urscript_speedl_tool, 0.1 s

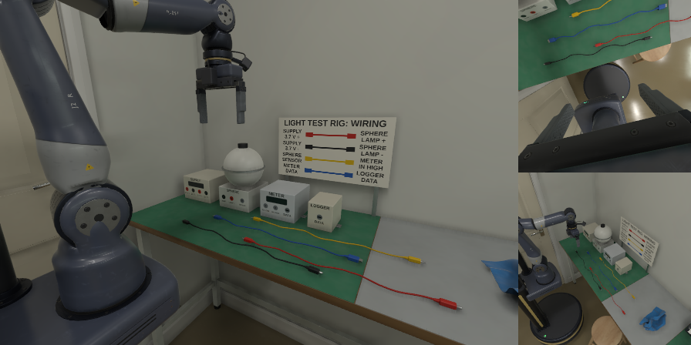R -95 15 624, 0 100 0, 85 0 -53, 110. Base. Camera 412, 0 24 97, 100 2 0

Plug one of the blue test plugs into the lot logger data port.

speedl(in_tool([0.001, -0.001, 0.104, 0.00, 0.00, 0.00]), a=5)
rq_move(0)
set_base([0.000, 0.000, 0.00])
